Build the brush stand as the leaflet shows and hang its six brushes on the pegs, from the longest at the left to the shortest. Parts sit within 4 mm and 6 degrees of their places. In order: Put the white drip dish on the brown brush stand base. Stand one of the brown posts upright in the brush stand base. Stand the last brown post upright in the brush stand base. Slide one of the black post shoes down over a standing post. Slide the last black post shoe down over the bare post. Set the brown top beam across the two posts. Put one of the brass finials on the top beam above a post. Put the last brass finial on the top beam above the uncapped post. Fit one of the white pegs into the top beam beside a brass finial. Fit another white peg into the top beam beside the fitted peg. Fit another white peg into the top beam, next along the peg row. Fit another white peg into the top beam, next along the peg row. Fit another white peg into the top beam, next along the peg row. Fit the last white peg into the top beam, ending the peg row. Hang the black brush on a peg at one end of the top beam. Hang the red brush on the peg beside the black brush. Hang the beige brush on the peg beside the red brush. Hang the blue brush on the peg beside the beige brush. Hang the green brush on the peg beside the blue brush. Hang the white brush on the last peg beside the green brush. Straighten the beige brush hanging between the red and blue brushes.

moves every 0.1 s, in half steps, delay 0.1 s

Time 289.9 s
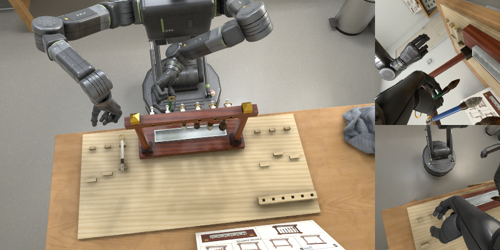C566 R420731355451575456551566556024t515528624i524566625m506566625r490540566l479539560e383688416 L481723362536502407593505536007t516462623i522439625m503440623r490460566l479461559e552677417

L499498497500504494500
hold
hold
hold
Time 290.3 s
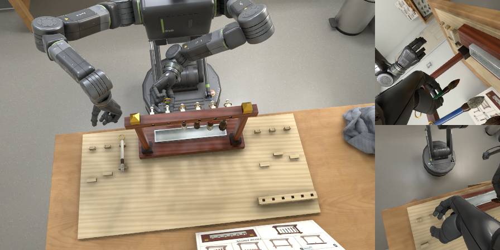C566 R420731355451575456551566556024t515528624i524566625m506566625r490540566l479539560e383688416 L481723360534500406594500534007t516462623i522439625m503440623r490460566l479461559e553679416

hold
L504498501
hold
hold
L503498503
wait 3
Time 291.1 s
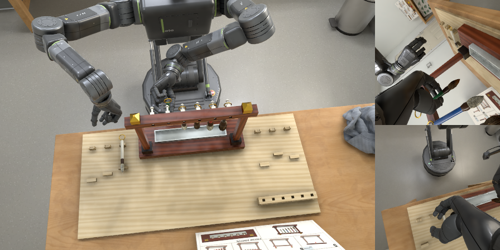C566 R420731355451575456551566556024t515528624i524566625m506566625r490540566l479539560e383688416 L481723360534500406594500534007t516462623i522439625m503440623r490460566l479461559e554679416

L505498497502506494500e524510497
L508498494504512489500e543518497
L509498486503510491500
L506498481501506496500
L504498476
